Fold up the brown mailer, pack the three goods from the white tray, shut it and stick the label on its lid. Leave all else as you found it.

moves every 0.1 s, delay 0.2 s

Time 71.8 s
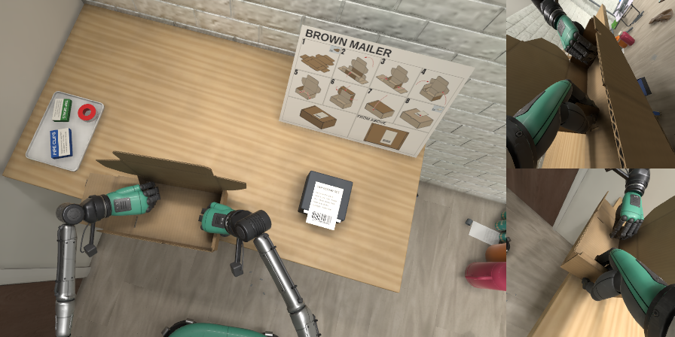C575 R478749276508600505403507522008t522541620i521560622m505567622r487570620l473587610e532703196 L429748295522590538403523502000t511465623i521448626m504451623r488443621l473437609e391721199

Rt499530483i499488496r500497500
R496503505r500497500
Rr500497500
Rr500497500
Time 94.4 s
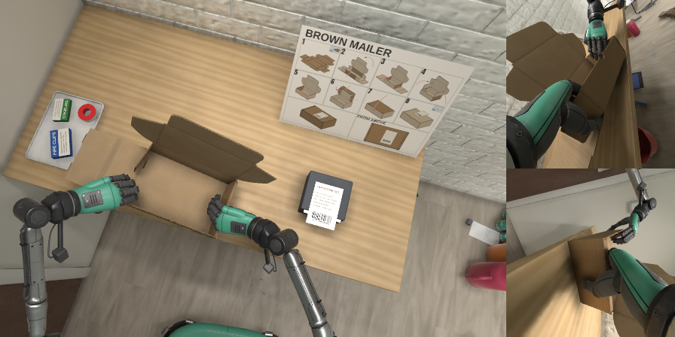C575 R480746289474571565404476488008t519536625i521561624m504558623r488562621l472562609e544716185 L417727293510595530402514486036t518476624i521425625m504426625r488426622l473424609e383713202

Lt494504500
Rt495521491i500495498m500499500 Lt494505500
hold
Lt496505500
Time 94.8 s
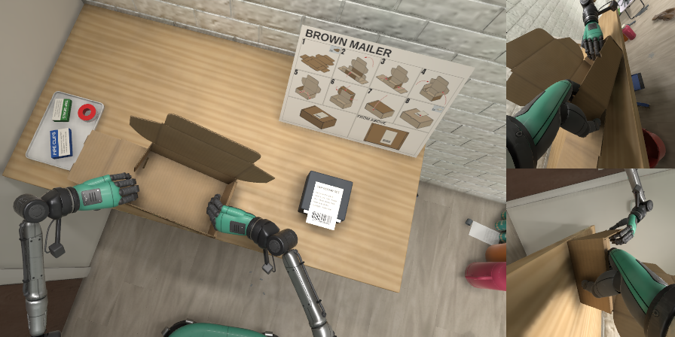C575 R480746289475571565404476488008t519536625i521561624m504558623r488562621l472562609e544716185 L417727294511594532402515490037t515478624i521426625m504426625r488426622l473424609e383713202

R500501498502495502500 L500502501t496505501
R499501499501495499500 L500501501t497505501
R498501499500495496500 L500499501
R498501499499495494500 L500498501t498503500
R497500499499496494500 L500498501
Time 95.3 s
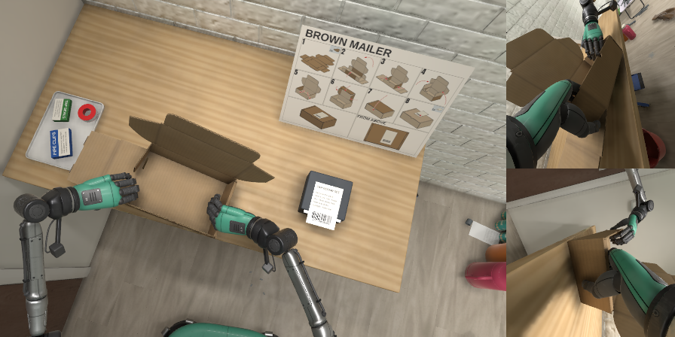C575 R480746289476572564403478488007t518537624i520561624m504557623r488562621l472562609e544715186 L417727294511594532402515490041t513481624i521426625m504426625r488426622l473424609e383713202

R496500499499496494500 L500498500t499500500
R496500499499496493500 L500497500t500498500
R496500499499497492500t495517493i500492498 Lt501497500
R496501499498497492500 Lt501495500
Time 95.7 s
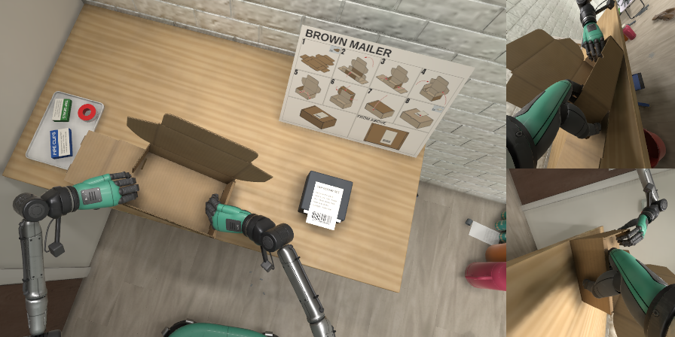C575 R479746289482577561402489485005t518539624i520563624m504557623r488562621l472562609e543710190 L417726294511594532402515489045t512486625i521426625m504426625r488426622l473424609e383713202

R496501498498496492500 Lt501494499
R497501497499495493500 Lt502493499
R498501497499495494500 Lt502493499
R498501497498495494500 Lt502494500
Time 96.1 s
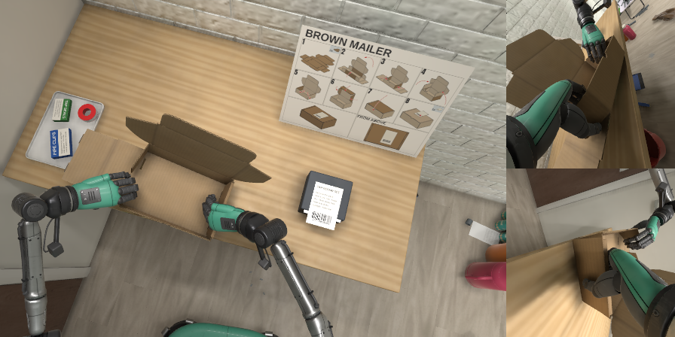C575 R478746288488581558402499481005t518540624i520563624m504557623r488562621l472562609e541707192 L417726294511594532402515490044t513484625i521426625m504426625r488426622l473424609e383713202

R498502497499495496500 Lt501494500
R498502496500494497500
R499502496500494498500
R500502496499495498500
